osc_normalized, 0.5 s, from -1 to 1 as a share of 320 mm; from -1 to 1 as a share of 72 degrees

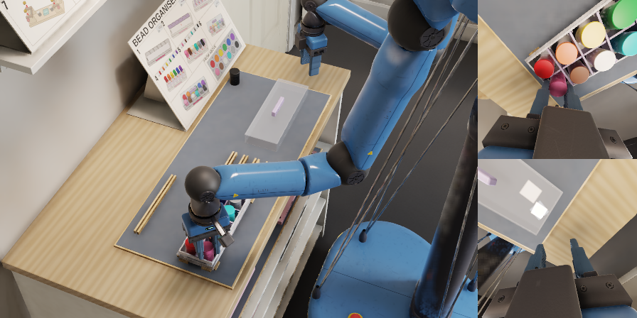R 404 -215 81, 0 0 -100, 70 -71 0, 46. L 405 475 60, 0 0 -100, -71 -71 0, 29. Base. Camera -40 1305 1344, 28 -63 -72, -92 -40 -1

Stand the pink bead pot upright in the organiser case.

[0.000, 0.000, 0.000, 0.000, 0.000, 0.000, 0.02, 0.000, 0.000, -0.017, 0.002, 0.000, 0.000, 0.02, 0.000, 0.000, 0.000]
